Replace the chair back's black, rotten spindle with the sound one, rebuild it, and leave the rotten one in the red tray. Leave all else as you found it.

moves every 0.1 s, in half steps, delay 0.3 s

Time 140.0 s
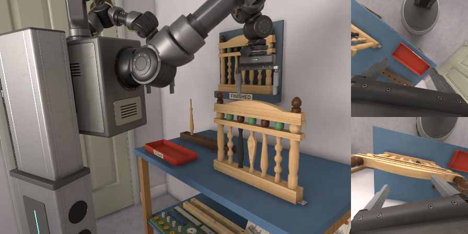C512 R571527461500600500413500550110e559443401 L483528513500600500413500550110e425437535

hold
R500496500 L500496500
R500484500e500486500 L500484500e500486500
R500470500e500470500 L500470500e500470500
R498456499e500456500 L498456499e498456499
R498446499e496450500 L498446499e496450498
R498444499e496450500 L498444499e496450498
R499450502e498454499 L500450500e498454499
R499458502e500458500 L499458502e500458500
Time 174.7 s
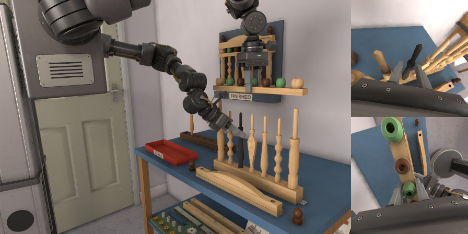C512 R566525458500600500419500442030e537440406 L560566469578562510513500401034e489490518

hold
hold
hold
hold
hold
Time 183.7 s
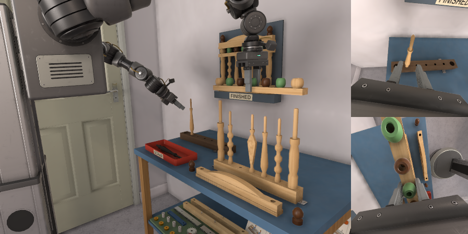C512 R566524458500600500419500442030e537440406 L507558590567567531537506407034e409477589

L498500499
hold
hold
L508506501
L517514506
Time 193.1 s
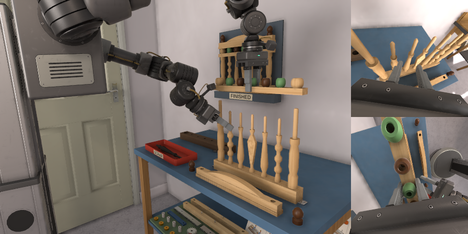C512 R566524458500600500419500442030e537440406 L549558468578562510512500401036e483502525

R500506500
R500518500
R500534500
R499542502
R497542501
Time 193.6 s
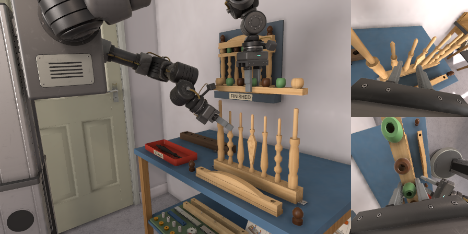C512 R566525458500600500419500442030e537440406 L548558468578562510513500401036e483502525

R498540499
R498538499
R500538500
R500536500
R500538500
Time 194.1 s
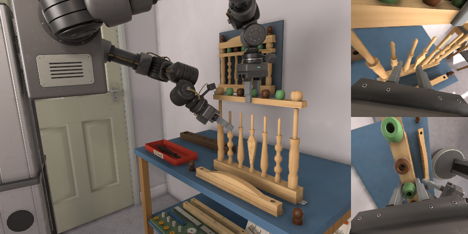C512 R566535459500600500419500442030e539447406 L548558468578562510513500401036e483502525

R498538499
R498538499
R500536500
R500538500e501518503
R499536502501500498500 Le504492500
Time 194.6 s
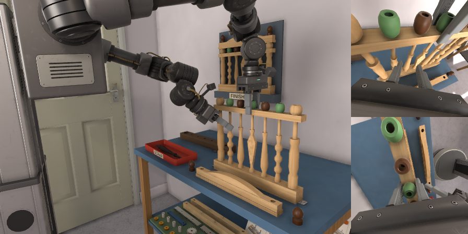C512 R566545459500600500419500442030e540454407 L548558468578562510513500401036e483502525

R497536501
R498530499
R498524499500500500518
R500514500
hold
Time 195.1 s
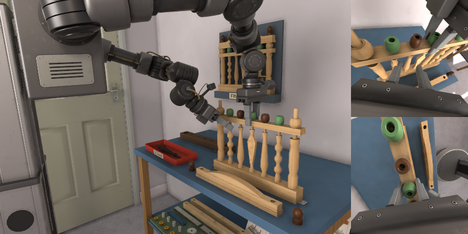C512 R566555459501600500418500442030e541460408 L549558468578562510513500401036e484501525

hold
hold
hold
R500484500 L494502499500504504512
R498466499 L487508501503510508500
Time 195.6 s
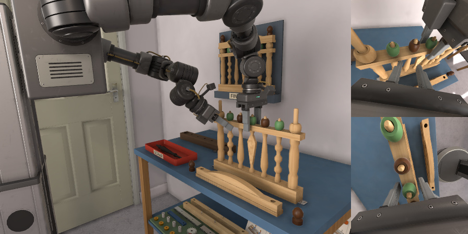C512 R566559459500600500418500442048e541462409 L548558468578562510513500401036e484501525

R500438500 L477514503507518514500
R498420499 L468520503509522519500
R498416495 L462522501509526524500
R493428486 L461524500510530526500
R487456466 L460526502512530527500
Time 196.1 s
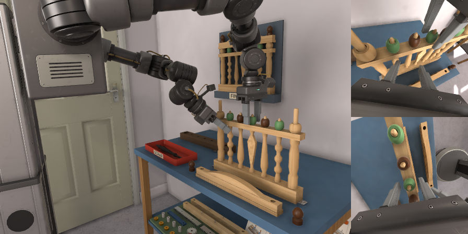C512 R566552458501600500418500442048e541458408 L546560468575566506506503400048e483500527

R484482442 L460528502512530527500
R477504420e519490414 L462528501510530526500
R474516403e517494403 L467528500510530526500
R473534398 L469530501510530526500
R481552406 L473532501510530526500
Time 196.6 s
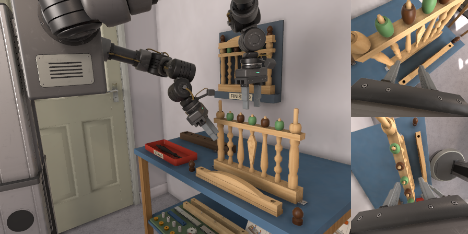C512 R563538450501600500419501442048e542448399 L535567469557582496477511403048e483497531

R491574422 L478534501512530527500
R504588436 L482536501512530527500
R513598451 L487536501510530526500
R518602460e507560485 L491538500510530526500
R518604469 L496540500511530525500
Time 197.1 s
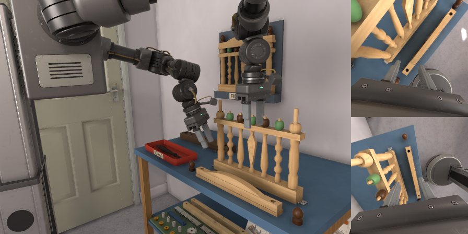C512 R558550428501600500418501442048e545452376 L528575469535593493450512414048e483495530

R516606474 L498540499511530525500
R510604483 L498540499511528525500
R505592489 L501536498510526522500
R500572496 L501528498508520517500
R501546498 L500518500506514511500
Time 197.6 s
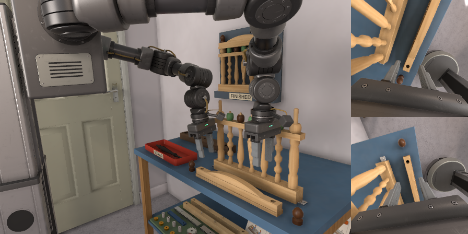C512 R562574419500600500418500442048e547469372 L527584469514599495429507430048e487495521

R499522502
L499502502501502503500
hold
L500500500
hold
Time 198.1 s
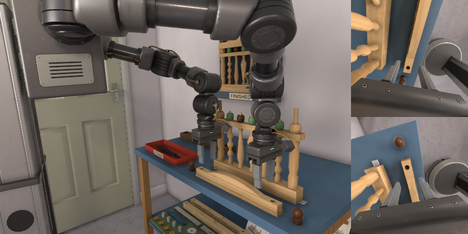C512 R563590418500600500418500442048e546480374 L527590469500600500418500442048e489496508

R500504500 L499506497
R500514500 L499514497
R500528500 L499528497
R501542498499500502500 L499542497
R501548498 L499548497
R501546498 L498546499
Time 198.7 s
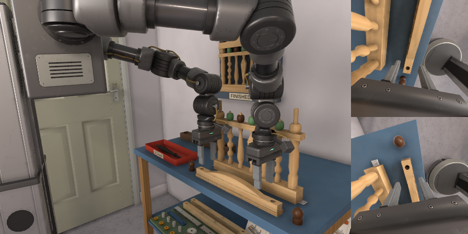C512 R563591418501600500418500442048e546481375 L527591468499600500418500442048e489497507

R500538500 L500538500499498497500
R500530500 L500532500
R500520500 L501522503
R499510502
L500502500
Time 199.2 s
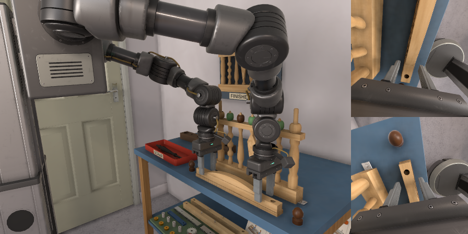C512 R563602418499600500418499442048e544490378 L526602468500600500419500442048e487503503

hold
R500500500500500500460 L500498500500500500460
R500500500500500500460 L500500500500500500460
R500500500500500500460 L500500500500500500460
R500498500500500500460 L500500500500500500470
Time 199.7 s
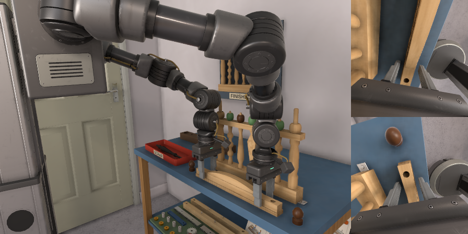C512 R563605418500600500418499442048e544492379 L527605468500600500419500441048e487505502

R500498500500500500471
hold
hold
hold
hold
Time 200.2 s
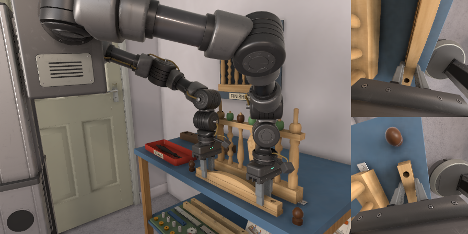C512 R563605418500600500418499442026e544492379 L527605468500600500419500441026e487505502

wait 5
R497482501 L497484501
R497462501e504480476 L497466501
R500434500e508466468 L500436500
R500412500502500501500 L498412499
R500394500 L500394500
R498388499 L500390500e518422528
R498386499 L500388500e519402522
